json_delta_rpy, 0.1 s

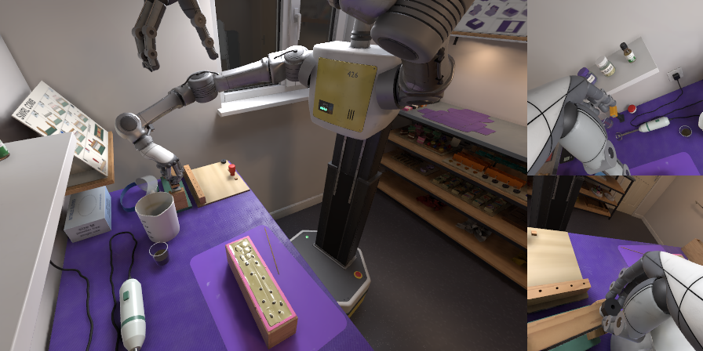R 653 -327 146, 0 -1 -100, -49 87 -1, 19, tips 16 33 134, 26 69 135, 7 66 135, -11 47 60. L 675 -6 606, 0 0 -100, -100 0 0, 104, tips 9 10 133, 25 -112 135, 6 -113 135, -11 -113 131. Base. Camera 893 461 687, -54 -61 -58, -74 67 -1

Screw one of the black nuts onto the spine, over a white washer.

{"right": {"position": {"x": 0.1, "y": -0.4, "z": -0.1}, "rotation": {"roll": -0.2, "pitch": -0.1, "yaw": -12.2}, "grip": 0.04}, "left": {"position": {"x": 0.0, "y": -0.3, "z": 0.0}}}
